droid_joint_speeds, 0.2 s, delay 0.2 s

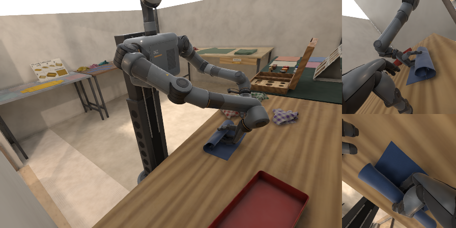R joints 63 7 -68 41 92 -104 42, 455 -6 843, -98 -3 -21, 21 1 -98, 15, tips 17 27 123, 24 58 126, 6 58 125, -13 57 121. L joints 3 49 -17 106 102 -47 -63, 506 178 868, 19 -42 -89, -37 80 -47, 94, tips 17 8 123, 29 -102 125, 6 -102 125, -17 -101 122. Torso joints 707. Base. Camera 749 -716 1379, -58 66 -47, 78 61 -11

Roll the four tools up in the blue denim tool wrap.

[0.00, 0.00, 0.00, 0.00, 0.00, 0.00, 0.00, 1.00, 0.000, 0.000, 0.000, 0.000, 0.000, 0.000, 0.000, 0.000, 0.000, 0.000, 0.000, 0.000, -0.37, 0.13, -0.13, 0.49, -1.13, 0.62, 1.20, 0.00, 0.000, 0.000, 0.000, 0.000, 0.000, 0.000, 0.000, 0.000, 0.000, 0.000, 0.000, 0.000, 0.000, 0.000, 0.000, 0.00]
